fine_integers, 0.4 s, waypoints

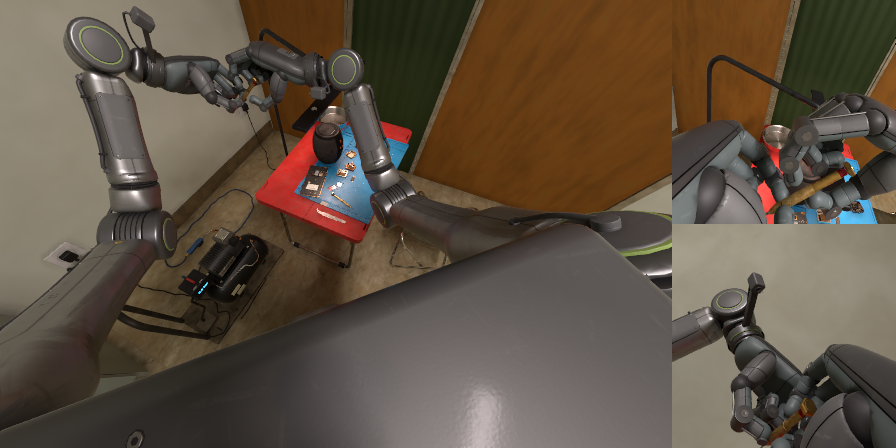R 696 2 360, 24 71 -66, 46 51 72, 11, tips 21 36 128, 21 77 130, 8 52 88, -12 48 78, -26 48 69. L 694 7 338, -34 -63 -69, -91 41 8, 0, tips 21 -43 127, 23 -65 129, 7 -54 74, -12 -51 67, -26 -50 60. Camera 120 -23 654, 49 -18 -85, -33 -94 0
69608,216,35977,8449,27178,12861,1076,2061,3554,12823,2076,7652,12973,780,5169,8753,-1165,4836,7786,-2596,4751,6924,69368,694,33767,13307,-19833,4732,0,2084,-4343,12719,2307,-6487,12938,748,-5366,7448,-1211,-5066,6661,-2625,-5007,6046

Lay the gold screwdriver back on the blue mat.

68634,-2498,38889,8448,27177,12859,1057,2074,3569,12833,2066,7640,12986,777,5183,8799,-1167,4816,7802,-2496,4651,7024,69368,694,33771,13305,-19832,4733,38,2178,-4931,12420,2340,-5910,12616,752,-5289,7513,-1236,-5099,6655,-2580,-5005,6031
